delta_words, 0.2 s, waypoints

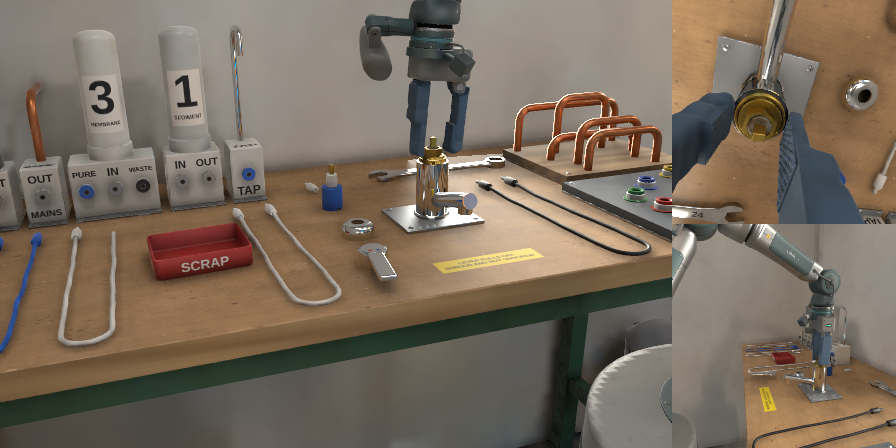R 123 243 973, -8 100 -4, -96 -9 -26, 41. Camera 360, -1 35 94, 100 3 0

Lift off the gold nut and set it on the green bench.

R away 8 cw 27
